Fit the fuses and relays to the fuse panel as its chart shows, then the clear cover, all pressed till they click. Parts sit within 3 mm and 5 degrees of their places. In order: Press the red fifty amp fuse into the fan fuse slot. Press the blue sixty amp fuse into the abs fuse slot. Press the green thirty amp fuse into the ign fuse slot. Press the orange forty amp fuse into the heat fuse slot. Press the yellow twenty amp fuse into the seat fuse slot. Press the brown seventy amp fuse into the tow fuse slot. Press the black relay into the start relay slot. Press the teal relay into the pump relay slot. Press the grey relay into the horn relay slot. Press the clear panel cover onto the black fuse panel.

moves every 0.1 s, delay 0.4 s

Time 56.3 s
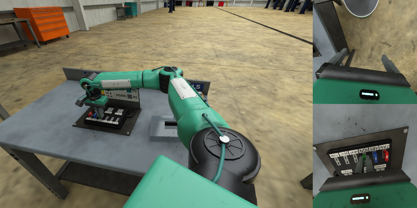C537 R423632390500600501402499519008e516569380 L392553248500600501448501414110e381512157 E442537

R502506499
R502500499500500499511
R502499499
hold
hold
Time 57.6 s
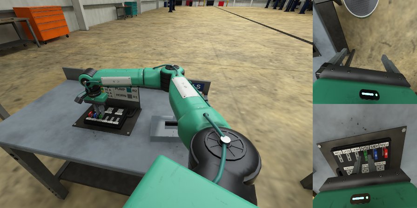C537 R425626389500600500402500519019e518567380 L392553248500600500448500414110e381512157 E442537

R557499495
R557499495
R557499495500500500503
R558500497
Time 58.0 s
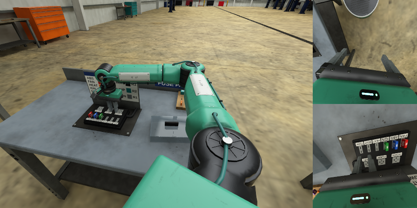C537 R447621388500600501402500519019e537564381 L392553248500600500448500414110e381512157 E442537

R558500500
R556499505
R555499510
R554499517
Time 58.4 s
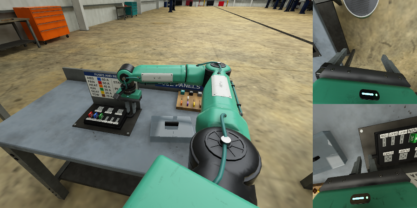C537 R471621387500600500402500519022e561563376 L392553248500600500448500414110e381512157 E442537

R552499523500500499503
R549499528e526498482
R546499531e520499484
R544499535e516499487
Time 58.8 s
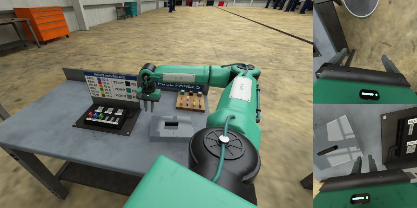C537 R494621391500600500402500519022e582561367 L391553248500600500448500414110e381512157 E442537

R543499536e510498491
R542500537e507500494
R542501537e504499496
R542504536e502501499
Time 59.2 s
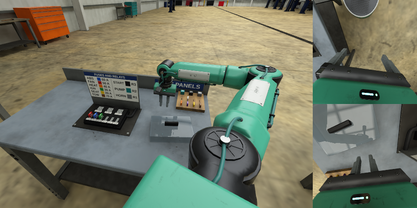C537 R513621403500600500402500519025e594559358 L391553248500600500448500414110e380512157 E442537

R540508534
R528515524
R514518511
R504512503
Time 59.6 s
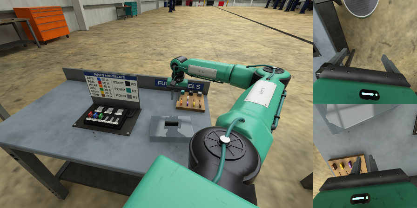C537 R531622419500600499402500519025e598559355 L391553248500600500448500414110e380512157 E442537

hold
hold
hold
R501506498
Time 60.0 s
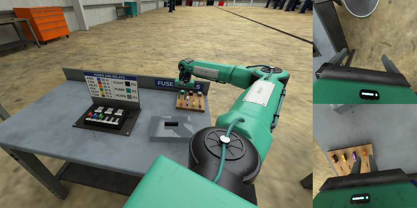C537 R541628428500600499402500519025e597559355 L391553248500600500448500414110e380512157 E442537

R501514498
R500516498
R500514499
R500511499
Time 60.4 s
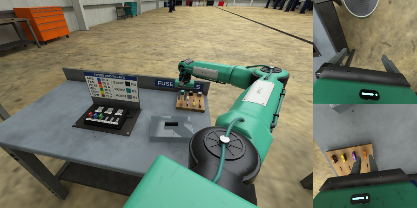C537 R541629428500600500402500519025e597559355 L391553248500600500448500414110e380512157 E442537

R501508499
R500504499
hold
hold
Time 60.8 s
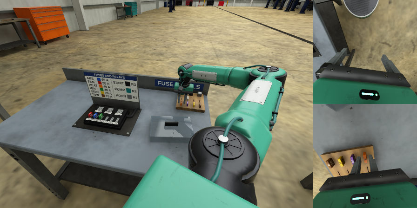C537 R541636428501600500402501519025e597559356 L391553248500600500448500414110e380512157 E442537

R500498498500500500476
hold
hold
hold
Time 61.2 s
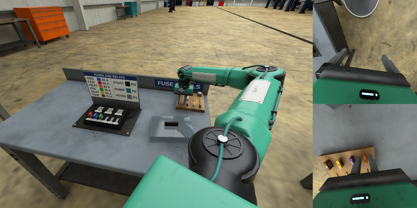C537 R541638428500600500402500519025e596559356 L391553248500600500448500414110e380512157 E442537

hold
hold
R500486499
R499472497
